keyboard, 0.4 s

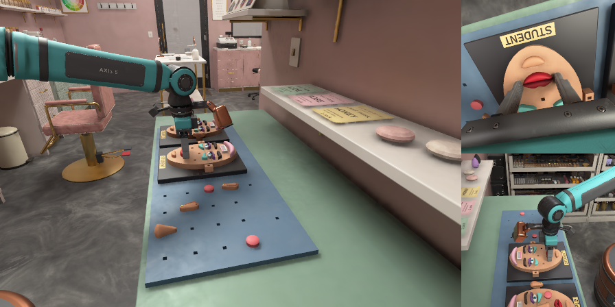R -151 357 763, 0 100 0, -22 0 97, 59. Camera 418, 0 43 90, 100 1 0

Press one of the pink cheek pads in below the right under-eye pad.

> d23 r21 s39 x21
